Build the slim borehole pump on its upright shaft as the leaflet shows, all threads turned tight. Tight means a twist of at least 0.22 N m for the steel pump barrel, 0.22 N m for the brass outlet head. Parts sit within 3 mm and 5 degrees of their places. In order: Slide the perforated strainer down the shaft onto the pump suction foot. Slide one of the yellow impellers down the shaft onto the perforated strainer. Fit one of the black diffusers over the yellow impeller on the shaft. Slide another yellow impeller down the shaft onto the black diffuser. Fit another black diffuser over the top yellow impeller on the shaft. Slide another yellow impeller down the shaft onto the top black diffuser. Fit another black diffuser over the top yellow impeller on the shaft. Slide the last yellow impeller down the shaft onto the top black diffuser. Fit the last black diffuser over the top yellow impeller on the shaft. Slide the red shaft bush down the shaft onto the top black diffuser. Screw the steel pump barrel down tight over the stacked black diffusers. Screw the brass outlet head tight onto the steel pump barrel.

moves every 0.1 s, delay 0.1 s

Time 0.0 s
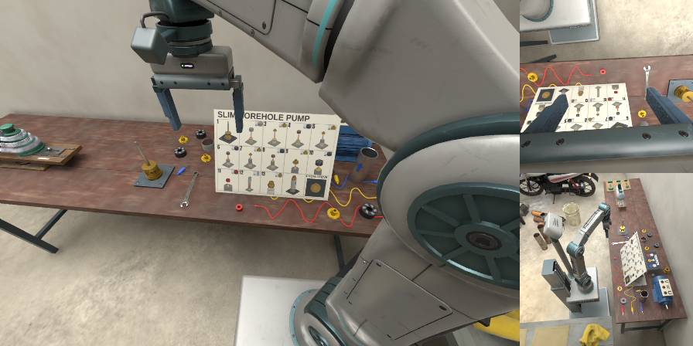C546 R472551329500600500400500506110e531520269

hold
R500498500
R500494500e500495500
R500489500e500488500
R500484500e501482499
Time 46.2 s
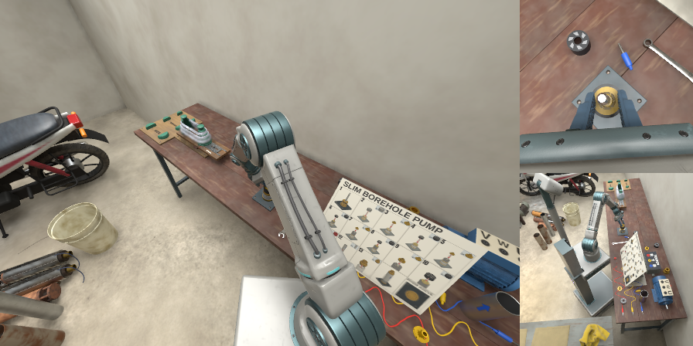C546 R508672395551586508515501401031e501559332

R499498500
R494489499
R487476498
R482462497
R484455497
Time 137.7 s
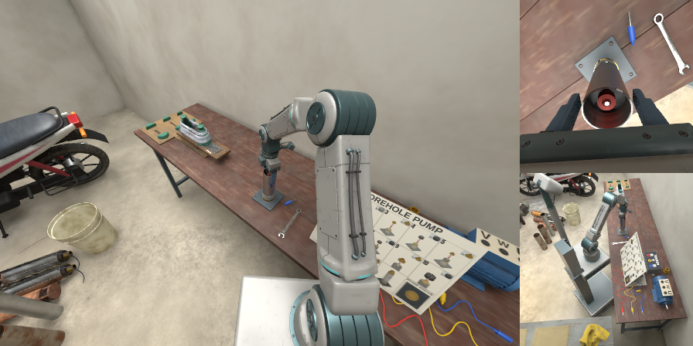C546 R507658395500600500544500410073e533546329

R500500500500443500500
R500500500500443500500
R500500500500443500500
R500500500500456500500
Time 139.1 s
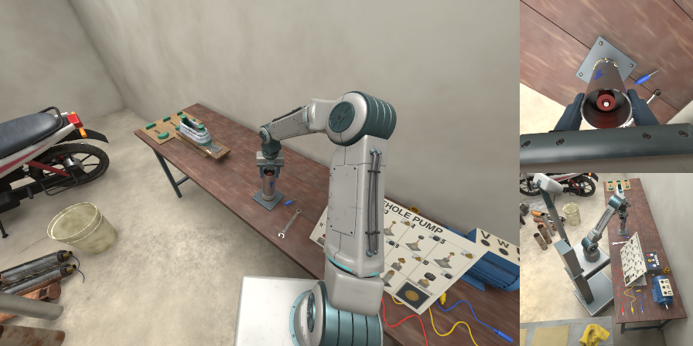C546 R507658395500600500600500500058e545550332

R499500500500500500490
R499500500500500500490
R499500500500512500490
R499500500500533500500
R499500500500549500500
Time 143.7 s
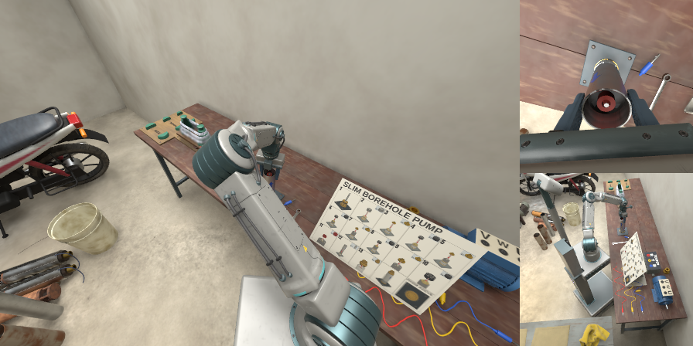C546 R507658395500600500595500469058e480563320

hold
R499499499500505500500e485517498
R499499500500509500500e474531498
R499498500500507500500e479526498
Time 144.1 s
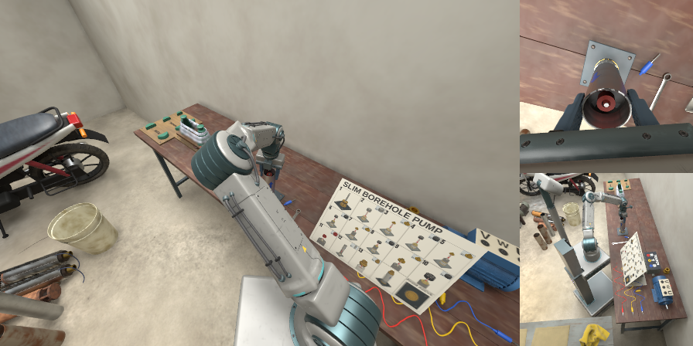C546 R507658395500600500594500467058e477565319

hold
hold
hold
R498499500500502500518
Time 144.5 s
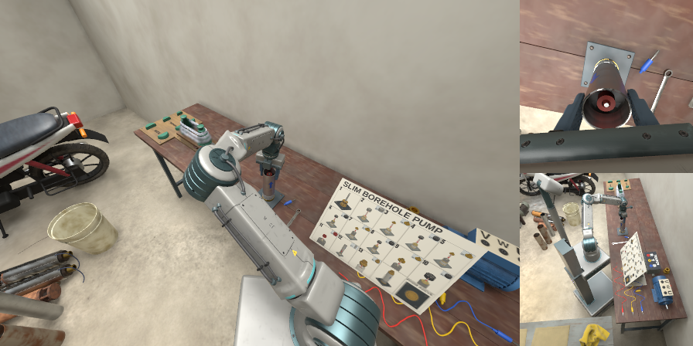C546 R507658395500600500593500463058e472572319

hold
R500499499
hold
R501500500500490500500
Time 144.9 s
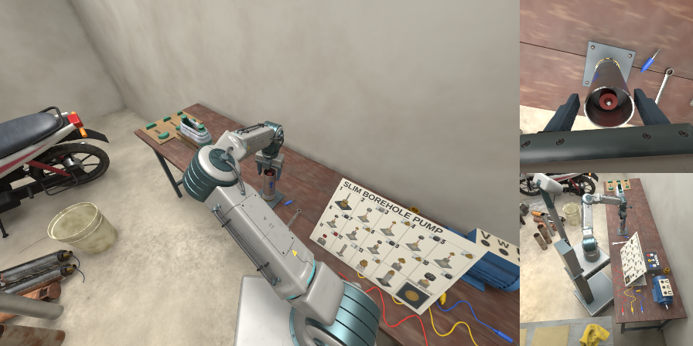C546 R507658395500600500592500462076e472572319

R500500500500470500500
R500500500500455500500
R502500499500449500500e511487501
R501500500500448500500
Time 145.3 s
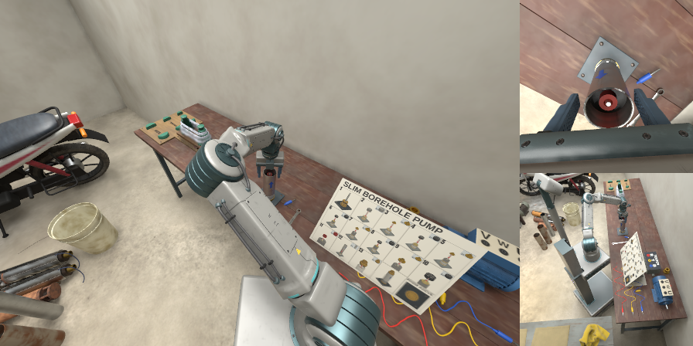C546 R507658395500600500600500506076e475568319

R500500500500449500500
R500499500500449500500
R501499500500449500500
R500500500500449500500e513488502
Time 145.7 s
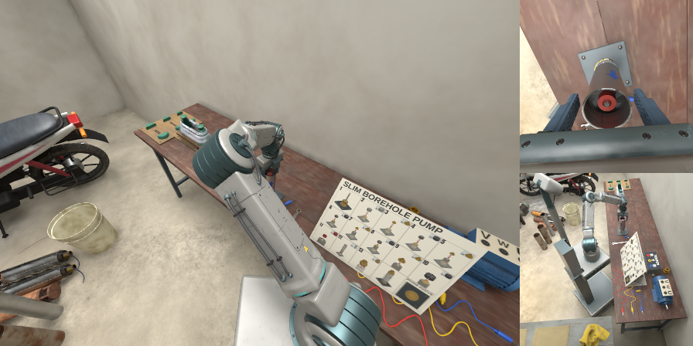C546 R507658395500600500570500571076e480563320

R500500500500449500500
R500493500500459500500
R500480499500479500500
R506469499500493500500
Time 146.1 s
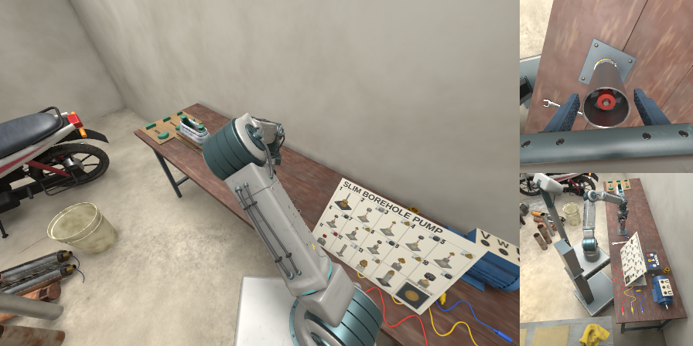C546 R507656395500600500514500599076e486557320

R517465499500495500500
R532475499499492500500e517487499
R547491498499488500500e522491507
R555503498500485500500e526494513
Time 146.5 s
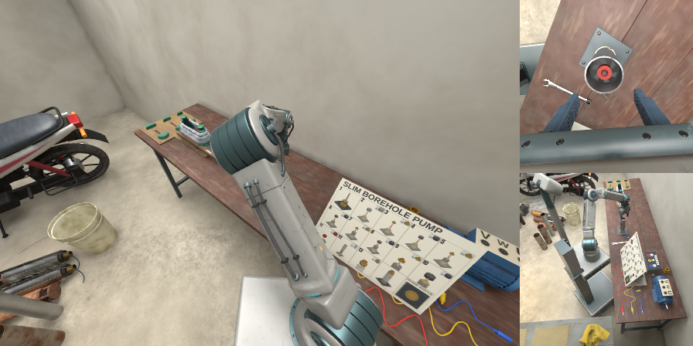C546 R516644395500600500505500600076e491551318

R558505499500484500500
R558504498500485500488
R558503498500485500500
R558502497500484500500
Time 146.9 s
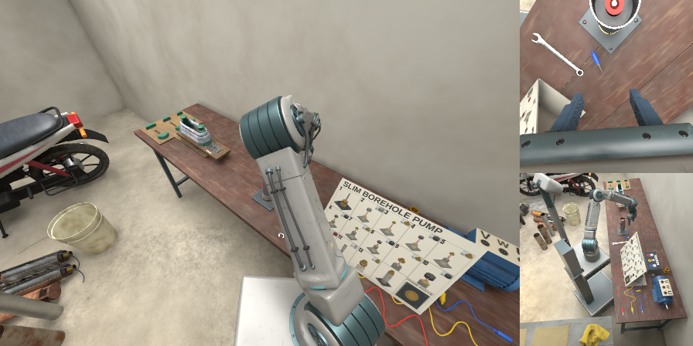C546 R540646394500600500482500598064e503548323

R558502497500484500500
R557504496500484500500e532502513
R557506495500484500500e531504513
R556507493500484500500e533505512
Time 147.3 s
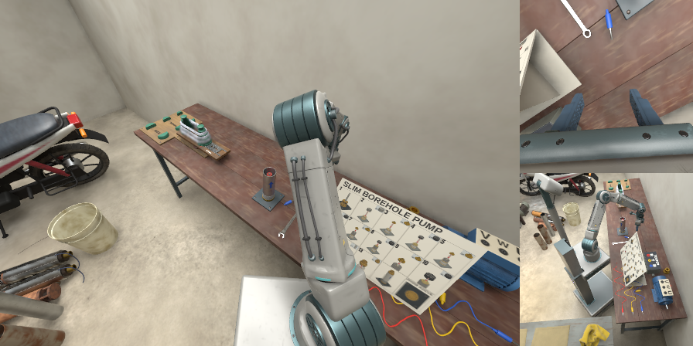C546 R563648393500600500460500592064e517548328

R557509491500484500500e535505511
R556510490500485500500
R555512489500485500500
R555513489500485500500
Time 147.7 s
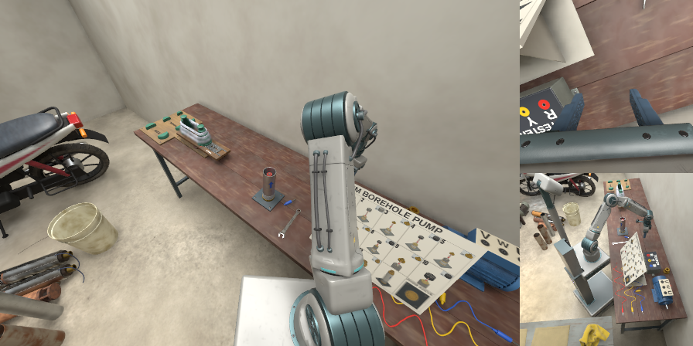C546 R587652389499600500441500581064e531550333

R556513488500484499500
R555514488501484499500
R554515488501485500500
R554516488500485500500e539518506
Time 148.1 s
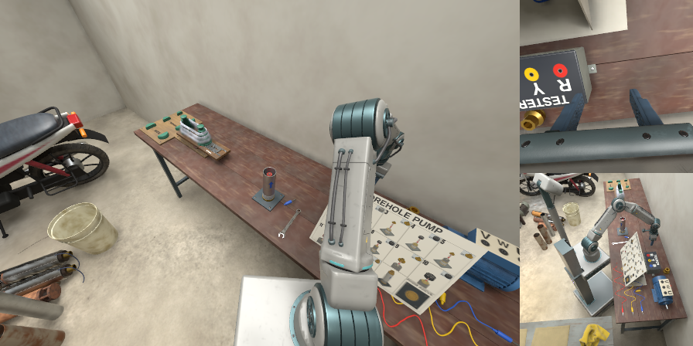C546 R610657385500600500424500565064e548554336

R554516488500485500500e539520505
R553516487500485500500
R554515486500485500500
R555515486500485499500
